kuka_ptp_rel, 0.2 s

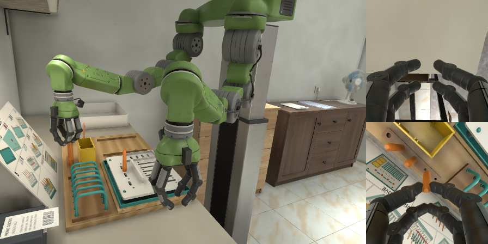R joints -17 42 21 43 130 135 12, 641 -22 935, 1 0 -100, -70 71 0, 5, tips 18 -11 145, 18 10 146, -18 5 145, -18 -4 146. L joints 36 -8 80 42 63 -151 26, 437 460 956, 0 0 -100, -100 1 0, 18, tips 18 16 146, 18 -17 147, -18 -17 147, -18 17 147. Torso joints 716. Base. Camera 653 882 1274, -45 -85 -28, -89 45 7

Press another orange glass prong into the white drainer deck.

R: PTP_REL {A1 -2.77, A2 -3.95, A3 7.57, A4 0.76, A5 -6.66, A6 8.82, A7 -3.87}
R: GRIP(0.0)
L: PTP_REL {A1 0.01, A2 0.08, A3 -0.05, A4 -0.05, A5 0.00, A6 0.01, A7 -0.02}
L: GRIP(17.4)
